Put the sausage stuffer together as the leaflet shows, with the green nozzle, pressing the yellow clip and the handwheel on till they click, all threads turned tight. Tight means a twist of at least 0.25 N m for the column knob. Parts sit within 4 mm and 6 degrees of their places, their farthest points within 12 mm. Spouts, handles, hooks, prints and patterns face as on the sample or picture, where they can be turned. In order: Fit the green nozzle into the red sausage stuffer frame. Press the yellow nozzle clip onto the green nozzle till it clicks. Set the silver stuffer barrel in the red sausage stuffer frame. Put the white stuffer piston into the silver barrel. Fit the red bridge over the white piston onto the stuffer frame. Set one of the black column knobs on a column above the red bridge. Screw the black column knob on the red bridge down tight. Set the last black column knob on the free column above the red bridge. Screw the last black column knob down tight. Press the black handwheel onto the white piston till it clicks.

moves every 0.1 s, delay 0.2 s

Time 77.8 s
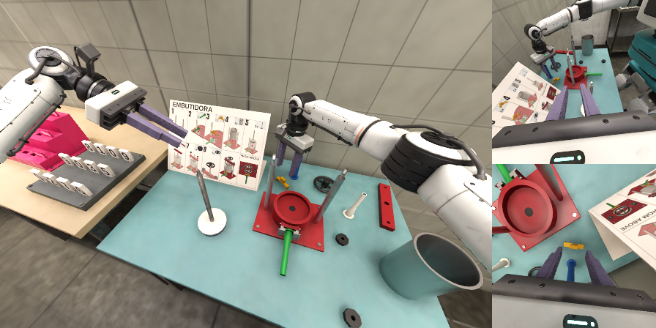C543 R540616368498600499445500583058e573543300 L461558338581557491489500401030e385550279

Re498487501
Re497486501
Re496487501 Le499497499
hold
hold
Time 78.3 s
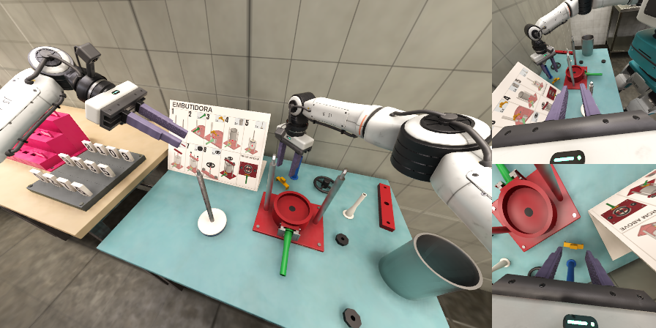C543 R540616368498600499445500583058e572536301 L461559338582557491489500401030e385550278

hold
hold
R500503500
R500508500
R500514500
R500518499
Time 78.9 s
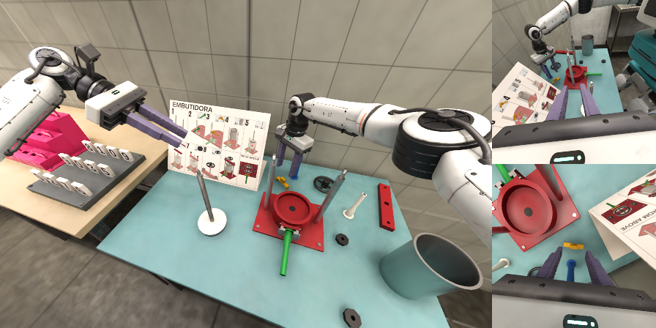C543 R540616368498600499445500583058e571535301 L461558338582557491489500401030e384549278

R500521499
R500523500
R500520500
R500516500
R500510500
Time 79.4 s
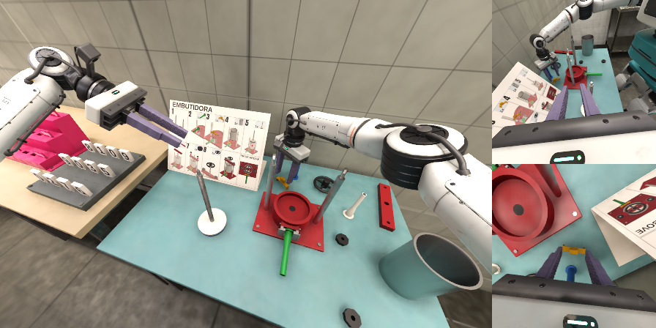C543 R540628367498600498445500583058e569541301 L461559338581557491489500401030e384549278

R500506500
hold
R499501500
hold
R500500500
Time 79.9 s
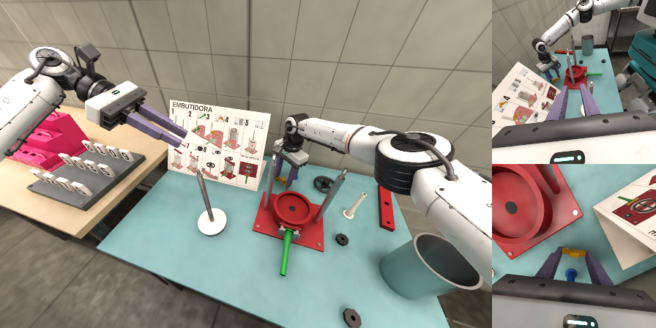C543 R540632367498600499445500583058e568544301 L461559338581557491489500401030e384549278

R500500500500500500460
R500500500500500500460
R500500500500500500460
R500500500500500500460
R500500500500500500474
hold
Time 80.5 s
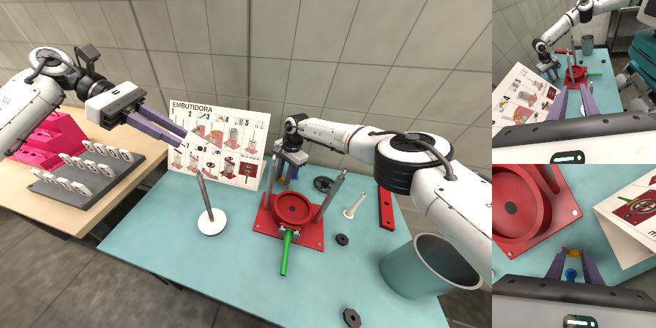C543 R540632367498600499444500583026e568544301 L461559338581557491489500401030e384549278

hold
hold
R500496500
R500491499
R501482497500499500500
R502474494500498500500
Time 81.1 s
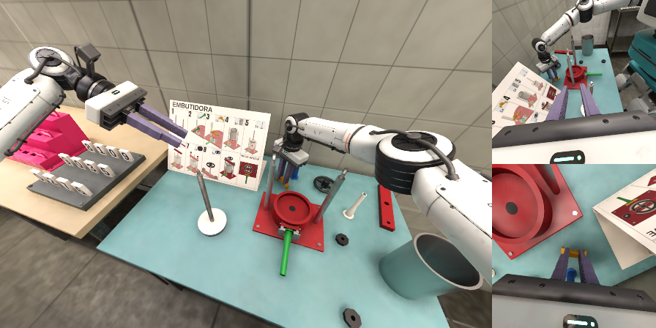C543 R540631367498600499445500583023e568544301 L461559338581557491489500401030e384549278

R503467487500496499500
R503463480500494499500
R504461473500492500500e532465490
R504461468500491500500
R503464463500490499500
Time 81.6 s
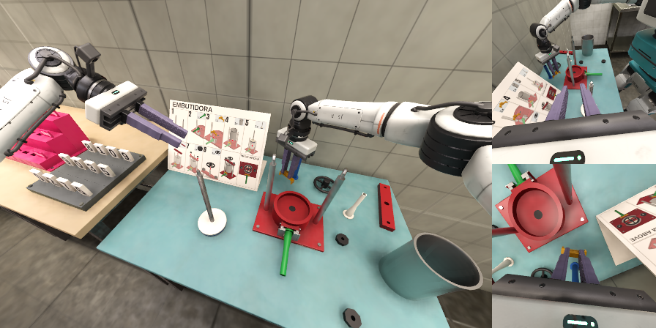C543 R541614360499600500438499579023e579532299 L461559338582557491489500401030e384549278

R502469459500489499500
R501475456499488499500
R499480453499488499500
R496489452499487499500
R494498452498486500500e515492487
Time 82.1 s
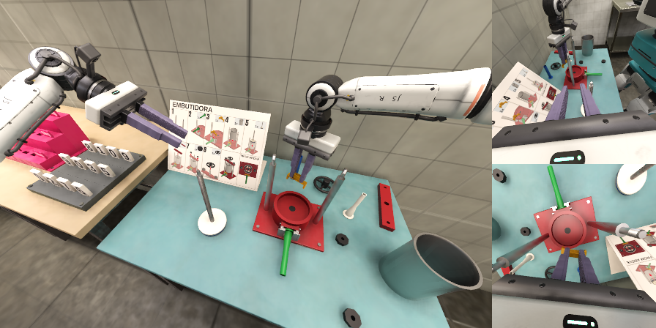C543 R543598341500600502425499566023e597516290 L461559338582557491489500401030e384549278

R492510455498485500500e510498492
R490521461497484500500e505506499
R489529472497486501500e499511505
R490533482498488501500
R493530490498492501500
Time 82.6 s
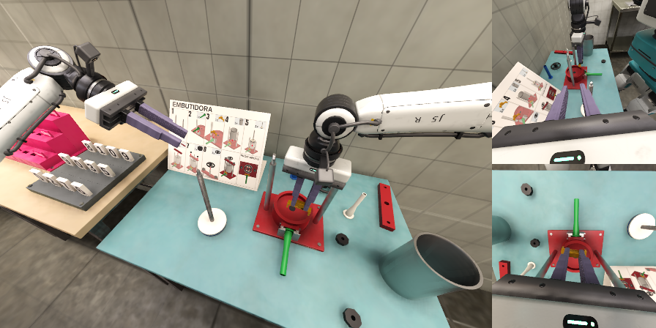C543 R538601315500600500408500540023e604513284 L461558338582557491489500401030e384549279

R495524497499495501500
R498516500
R500509500
hold
hold
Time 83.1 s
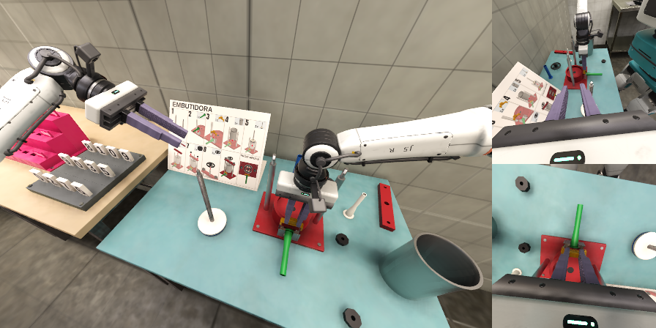C543 R536614311499600498405500530023e602520288 L461558338581557491489500401030e384549278

hold
R499504500
R499508498
R500508498
R500506500
R500505500
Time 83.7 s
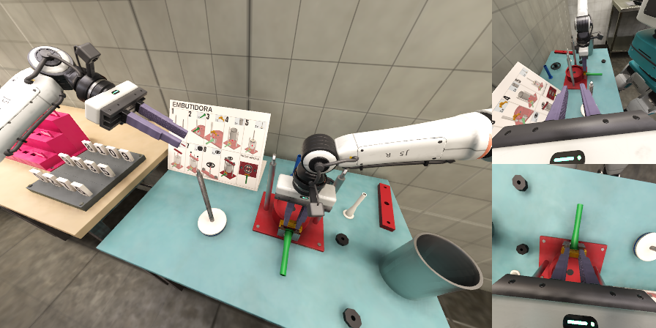C543 R535617310499600498405500530023e602521288 L461558338581557491489500401030e384549278

R500505500
hold
hold
hold
R500501500
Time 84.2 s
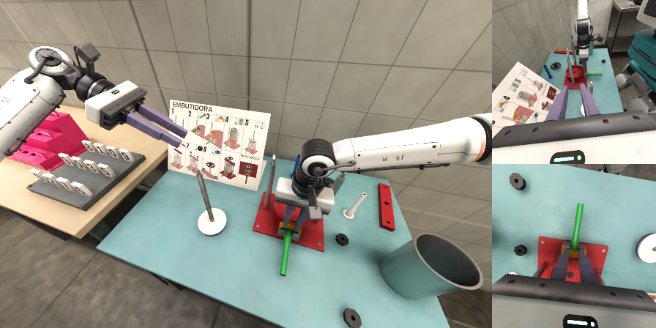C543 R535619310499600498405500530023e601523289 L461558338581557491489500401030e384549278

R500503500
R500505500
R500506500
R500508500
R500510501
R500511501
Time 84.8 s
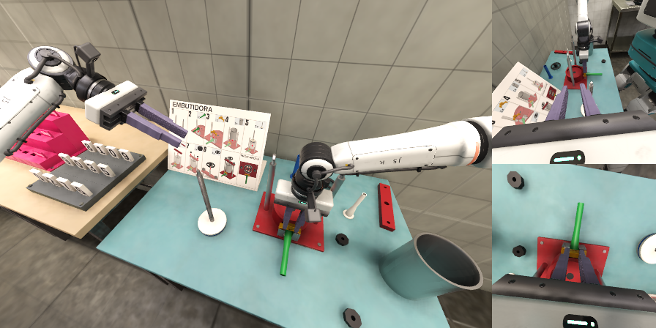C543 R535621310499600498405500530023e601524289 L461558338581557491489500401030e384549278

R500514501
R500515501
R500516501
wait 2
R500517501
hold
R500518501
R500519501
hold
R500520501
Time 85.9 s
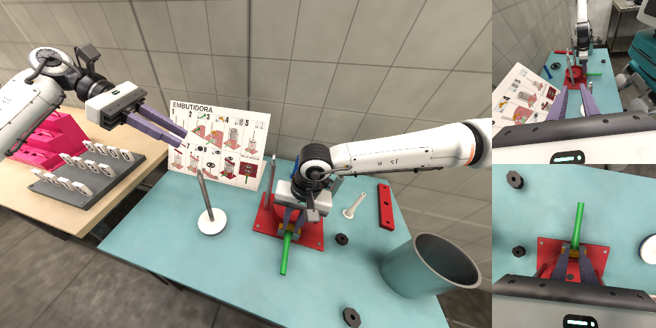C543 R535622311500600498405500530023e601525290 L461558338582557491489500401030e384549279

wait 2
R500517501e498504502
R500514501
R500508501
R500503501
R500500501
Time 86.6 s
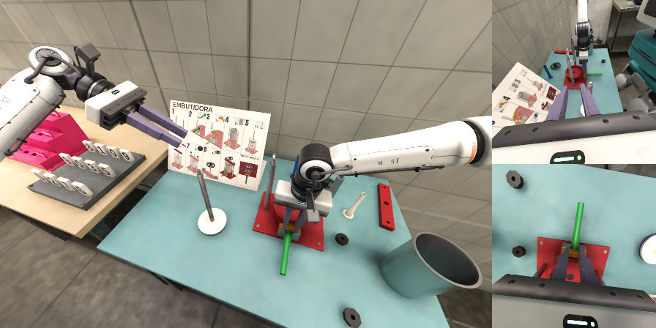C543 R536622311500600498405500530023e601524290 L461558338581557491489500401030e384549279

R500498501
R500497501
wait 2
R500499501
R500500501499500500522
hold
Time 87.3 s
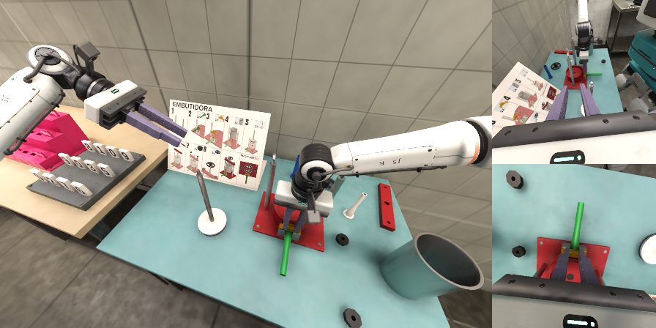C543 R535621310500600498405500530023e601523289 L461558338581557491489500401030e384549278

hold
hold
hold
hold
hold
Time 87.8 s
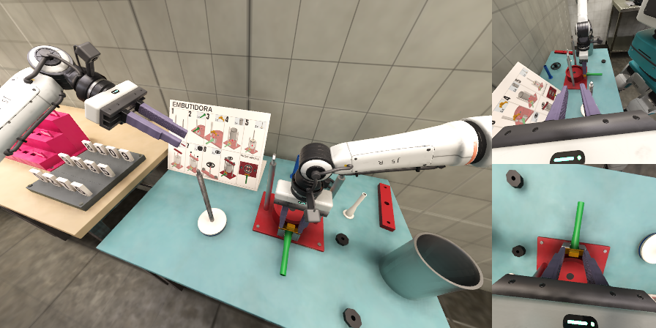C543 R536621311500600498405500530045e601524289 L461558338581557491489500401030e384549278

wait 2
R500496500
R500489500
R502480499
R505473498500502501500
R511467496500506503500
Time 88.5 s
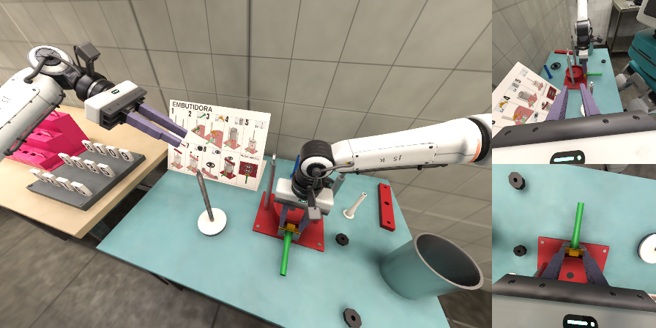C543 R535620310500600497405500530045e601523289 L461558338581557491489500401030e384549278

R516464492500510504500
R524466489500513505500e533487467
R529469487500515506540
R533472486499516506540
R535474486499517506540
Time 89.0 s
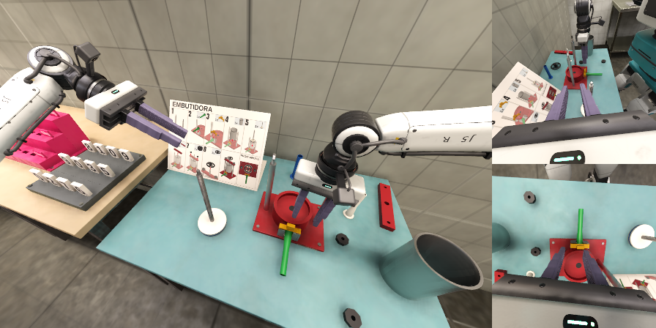C543 R543601307493600499410494543045e614516277 L461558338582557491489500401030e384549278

R537477486498517506540
R538479485498517506540
R539482486498517506540
R540485486497516506540
R541487486496516506522
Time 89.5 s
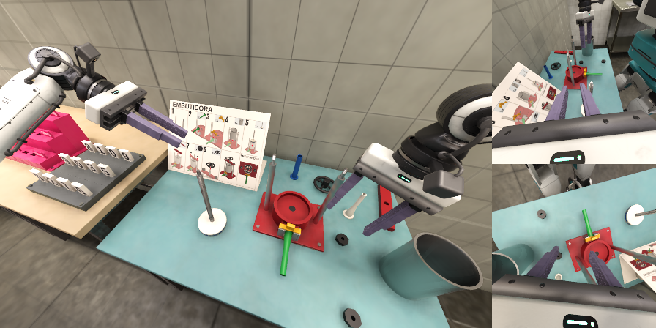C543 R563587299480598502430484570085e633522249 L461558338582557491489500401030e384549278

R542490486496517506500
R541493486496517507500
R541496487496516507500
R541499488496516506500e497524470
R540503488496516506500e495524475
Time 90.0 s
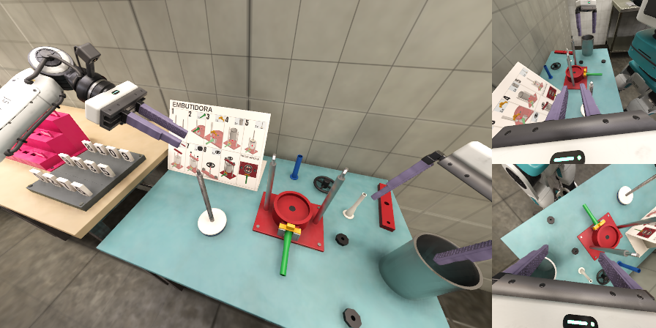C543 R585580291467594505459481589128e639537223 L461558338582557491489500401030e384549278

R537507489495516506500e494521479
R535510489495516507500e494515481
R532514490495516507500e494512481
R529518491495516507500e494511484
R524523493494516507500e494510486
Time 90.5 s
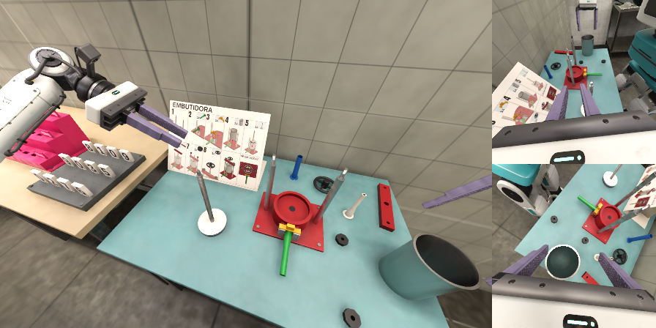C543 R606582285456589510490485598128e636549208 L461559338582557491489500401030e384549278

R519526493494515507500
R514526495495513506500
R510525497496512505500
R505519498497509503500
R502512499499505502500
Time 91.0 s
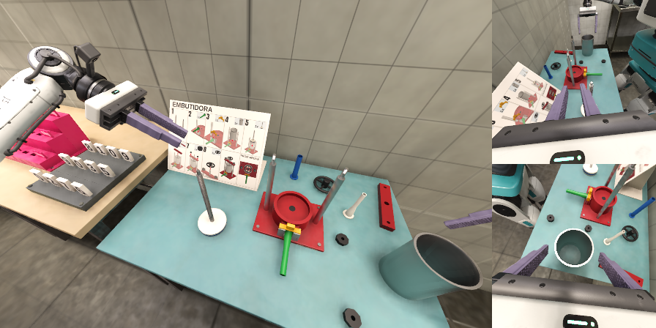C543 R618595280447584515521496598128e633554200 L461558338582557491489500401030e384549278

hold
hold
R500500500
R500500500499500500500
hold
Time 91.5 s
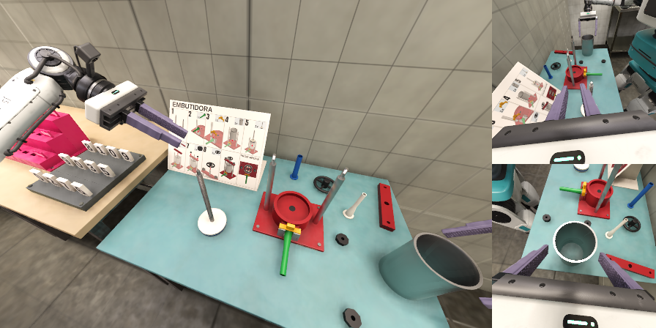C543 R620601280445582517530500595128e632555198 L461558338581557491489500401030e384549278

R500500500500500500500
R500501500
R498504501
R495508502
R491513503e498505498
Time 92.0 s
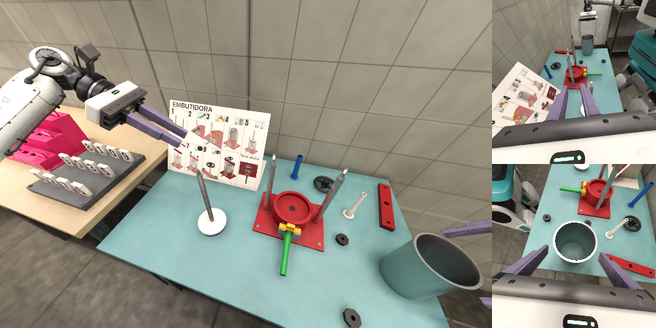C543 R620601280445582517530500595128e632555198 L461558338581557491489500401030e384549278

R488518504e498506499
R487520504
R487520504
R488518504
R490515503
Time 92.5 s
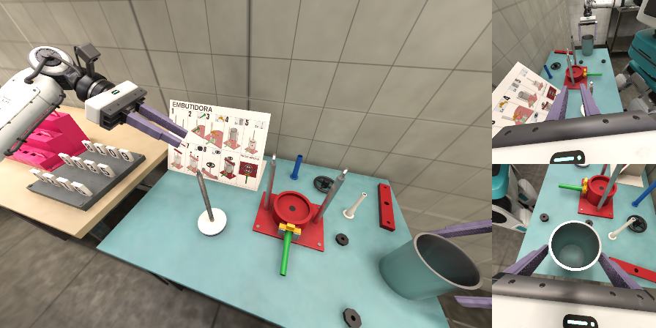C543 R616608281445582517530500595128e632556198 L461558338581557491489500401030e384549278

R493510502
R496506501
hold
R500501500
hold
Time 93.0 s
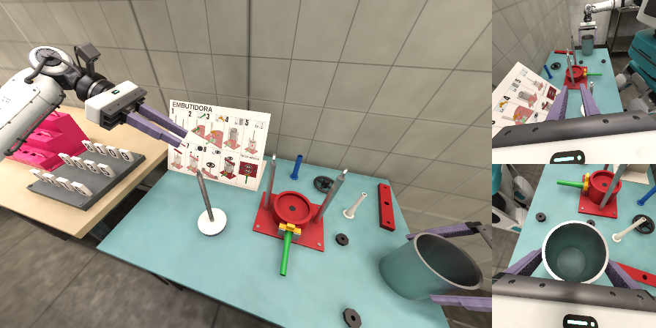C543 R610616283445582517530500595128e632556198 L461558338581557491489500401030e384549278

hold
R500500500500500500460
R500500500500500500460
R500500500500500500460
R500500500500500500460
R500500500500500500460
R500500500500500500490
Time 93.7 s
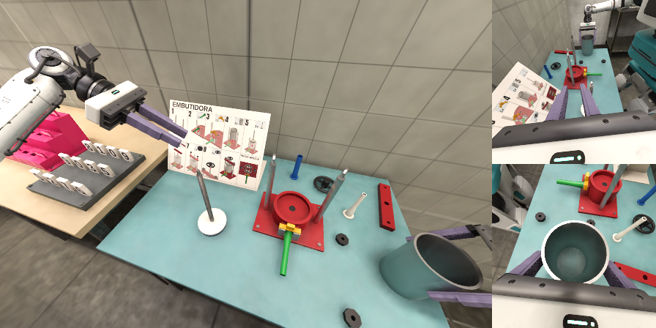C543 R610616283445582517530500595107e632556198 L461558338581557491489500401030e384549278

R500500500500500500490
R500500500500500500490
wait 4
R500496500
R499491501e499503499
R495482502499502500500e500501501
R491474503497504499500e501498501
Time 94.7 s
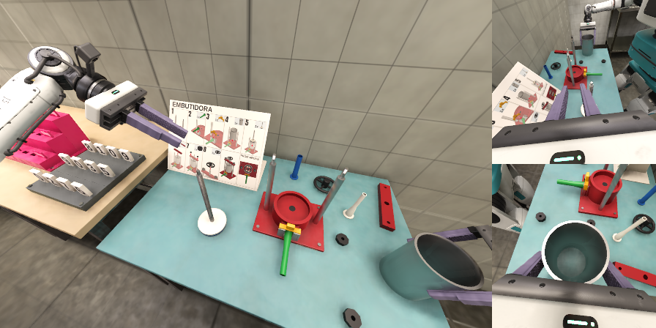C543 R610616283445582517530500595107e632556198 L461558338581557491489500401030e384549278

R486467504495507498500
R480464506493510497500
R475465506491511496500
R472466507491513496500
R470469508492514496500e508488522
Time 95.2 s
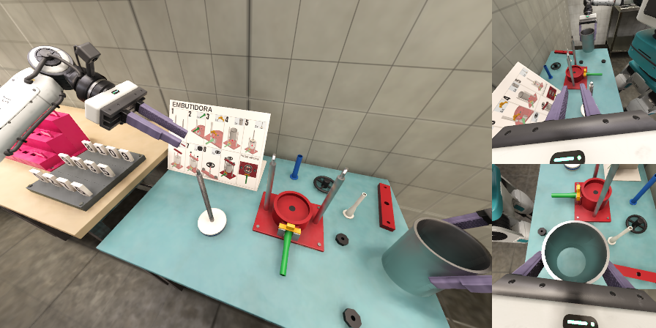C543 R604602285451585516540507591107e633554200 L461558338581557491489500401030e384549278

R470471508492514496500e508485528
R470473509492515495500e509480530
R469476509493515495500
R468480509494515495500
R468482510496515495500
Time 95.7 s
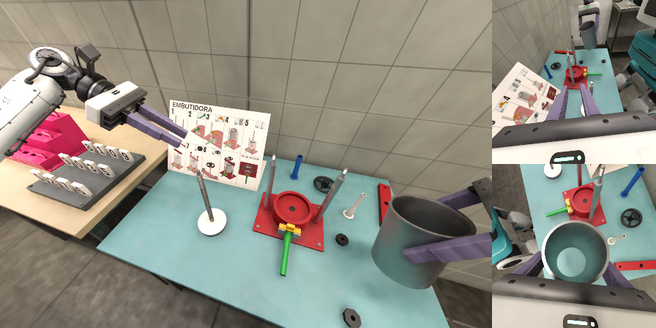C543 R585585289465593512566516573107e638544213 L461559338581557491489500401030e384549278

R468484510497516495500
R469487510498517495500
R469490511500516495500
R470493511501516495500
R472495511503516495500e483468536
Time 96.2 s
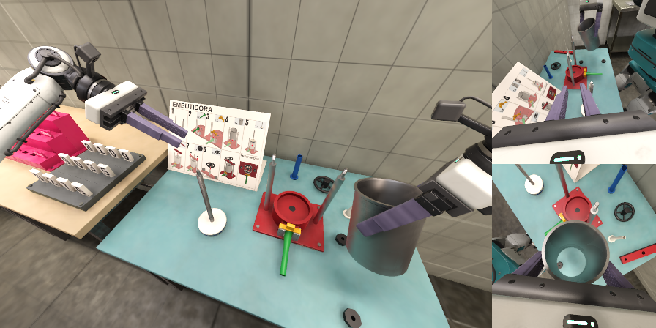C543 R568577295480597514587511548107e638528235 L461558338581557491489500401030e384549278

R474497512504516496500e479469534
R475500512505516496500e478472533
R477502512507516497500e475475531
R479504512508516497500e474478530
R480505511508515498500e471480529
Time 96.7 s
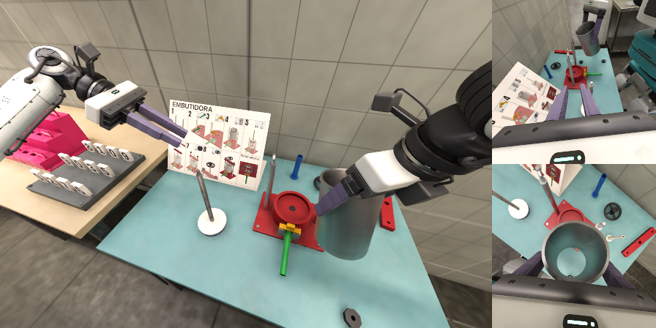C543 R554576301494597524597501523107e627511256 L461558338581557491489500401030e384549278

R481507511509514499500e470483527
R483508512510514499500e468486526
R485509511510514500500e466489525
R486509511510514501500
R489509512510512501500
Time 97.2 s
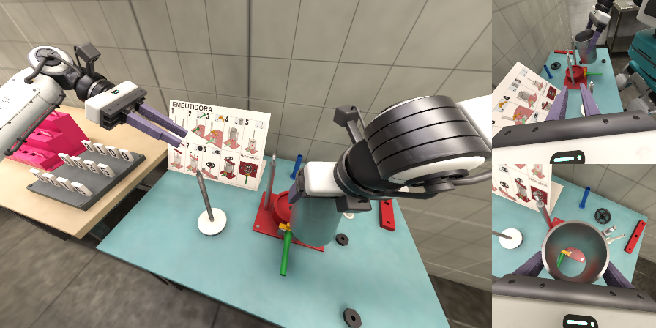C543 R542582309508590542599495490107e610500272 L461558338581557491489500401030e384549278

R493509514509510500500
R497508518506507500500
R502507521504504501500
R506505523502502501500
R508504524e506505499
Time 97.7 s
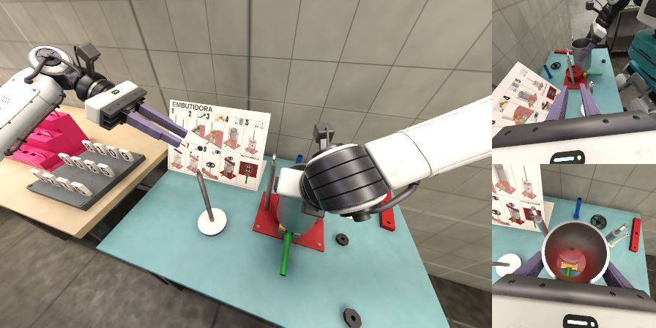C543 R538588318517583554596499471107e595500284 L461558338581557491489500401030e384549278

R507505523e506504499
R506507519e504506501
R504508513e501508503
R503508508e500506503
R501506504e499504502
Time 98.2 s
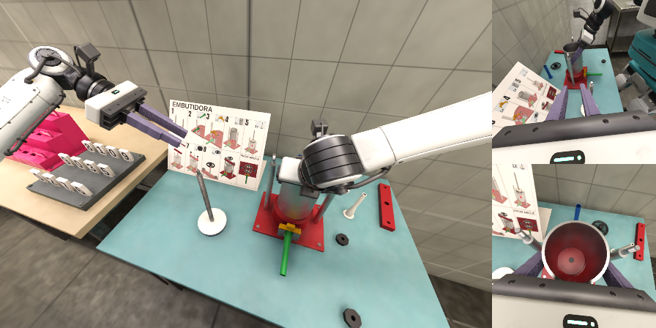C543 R542592330517582554595500470107e598504285 L461558338581557491489500401030e384549278

R500504501e500502501
Re499502501
hold
hold
hold
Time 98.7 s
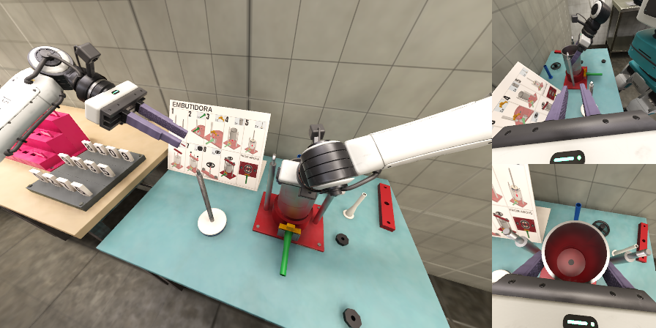C543 R542596332517582554595500470107e598507286 L461558338581557491489500401030e384549278

hold
hold
R500497498
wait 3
R499502500
R499506500
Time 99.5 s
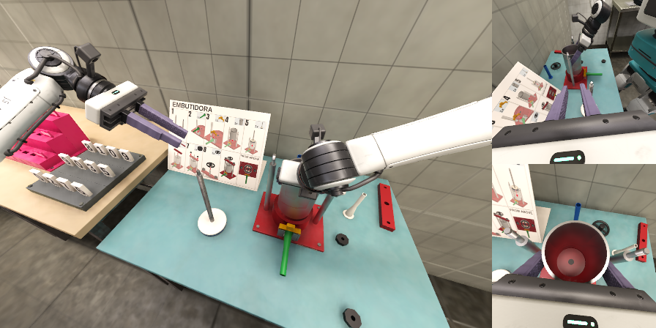C543 R542596331517582554595500470107e598507286 L461559338581557491489500401030e384549278

R500507500
R500504500
R500503499
R500503499
R500503499
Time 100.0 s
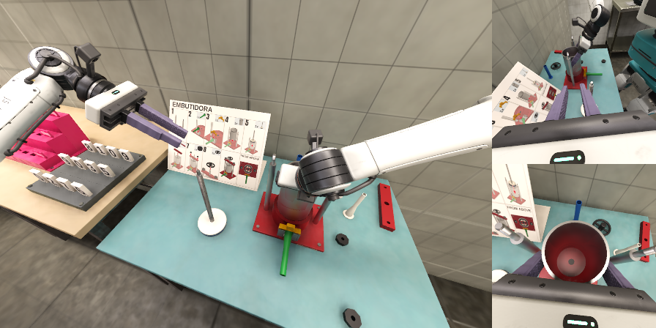C543 R542599331517582554595500470107e597509287 L461559338581557491489500401030e384549278

R499504499
R499504499e496500502
R500503499e497499501
hold
hold
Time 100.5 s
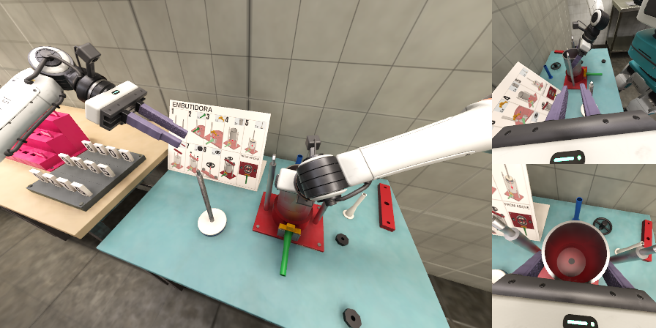C543 R542602331517582554595500470107e596511288 L461559338581557491489500401030e384549278

hold
R500500500500500500515
hold
hold
hold
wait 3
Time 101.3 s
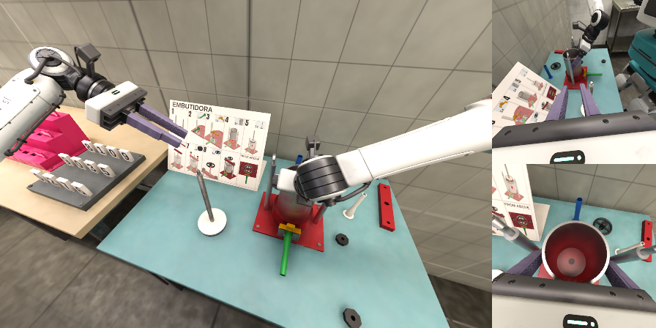C543 R542602332517582555595500470122e596511288 L461559338581557491489500401030e384549278

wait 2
R499497497 L500501497500500502525
R498493492 L501503493500499504500
R496486486 L502507487501499507500
R494480481 L503511482501498510500
R492474476 L506515478501497513500
R492471473e496478491 L507519477501497514500
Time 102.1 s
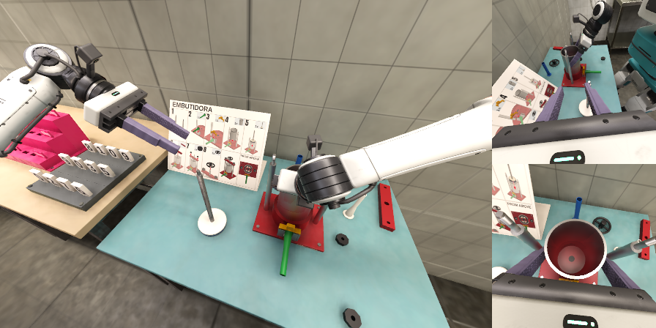C543 R541599328517582555595500470122e596509288 L461560335578562492490500401055e383548277

R496469475499498500500e502477486 L508519480501498513500
R501467480498496500500e514481480 L508517484501498511500
R509464486496493501500e531488470 L508513490500499508500
R517463492494490502500e545497461 L505509495500499504500
R525465499494487502500 L503504498500500502500
